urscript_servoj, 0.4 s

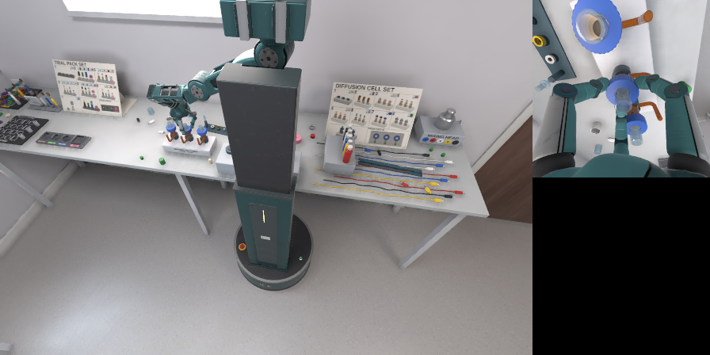R joints -83 53 26 -31 -106 -53, 196 489 123, 0 -1 -100, -70 72 -1, 41, tips 0 -28 152, 27 15 153, -24 14 152. Torso joints 835. Base. Camera -699 -157 986, 60 16 -79, 21 -98 -3
servoj([-1.4480, 0.9319, 0.4595, -0.5460, -1.8417, -0.9197])
rq_move(184)
set_thumb([0.000, -0.028, 0.152])
set_index([0.027, 0.015, 0.153])
set_middle([-0.024, 0.014, 0.152])
set_torso([0.835])
set_base([0.000, 0.000, 0.0000])

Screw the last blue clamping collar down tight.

servoj([-1.4643, 0.8060, 0.7298, -0.6389, -1.8338, -1.1881])
rq_move(205)
set_thumb([0.000, -0.029, 0.152])
set_index([0.028, 0.016, 0.153])
set_middle([-0.025, 0.014, 0.152])
set_base([0.000, 0.000, -0.0001])
